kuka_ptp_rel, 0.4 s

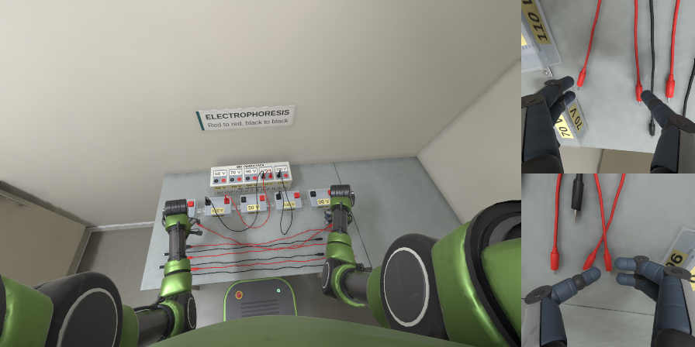R joints 22 2 80 -25 -108 -46, 386 -387 857, 6 2 -100, 93 36 6, 18, tips 0 -18 130, 12 17 130, -12 17 130. L joints 10 -5 91 -13 -112 -28, 394 287 874, 18 -5 -98, -94 27 -19, 95, tips 0 57 145, 12 -55 147, -12 -55 147. Torso joints 802. Base. Camera 103 -7 1795, 55 -5 -84, -9 -100 0

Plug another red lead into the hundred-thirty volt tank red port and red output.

R: PTP_REL {A1 -0.02, A2 0.19, A3 -0.55, A4 0.05, A5 0.30, A6 0.18}
R: GRIP(13.2)
R: SET_thumb({thumb_x 0.0, thumb_y 5.2, thumb_z -3.1})
R: SET_index({index_x 0.0, index_y -2.9, index_z -1.1})
R: SET_middle({middle_x 0.0, middle_y -3.1, middle_z -0.9})
L: PTP_REL {A1 -1.97, A2 3.70, A3 -4.34, A4 0.00, A5 -1.23, A6 1.95}
L: GRIP(95.6)
